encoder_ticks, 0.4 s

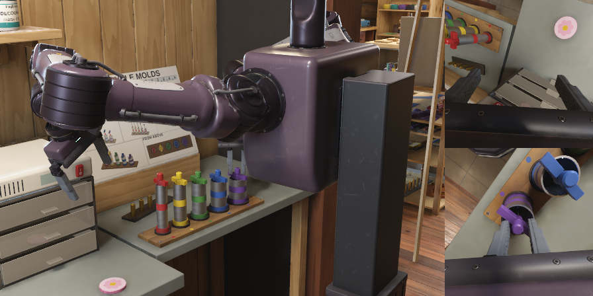R joints 118 51 -131 117 -65 8 -158, 415 -235 112, -2 2 -100, 77 64 0, 26. L joints 141 75 -134 113 -74 32 137, 424 289 239, 2 -41 -91, -13 90 -41, 110. Torso joints 809. Base. Camera -532 1008 654, 60 -75 -29, -78 -63 -1
3386,2630,558,3384,1306,2140,251,26,3647,2901,528,3329,1202,2413,3604,110,809,0,0,2048

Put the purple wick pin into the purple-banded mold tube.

3457,2649,596,3407,1235,2206,258,51,3647,2901,528,3330,1202,2413,3604,110,809,0,0,2048
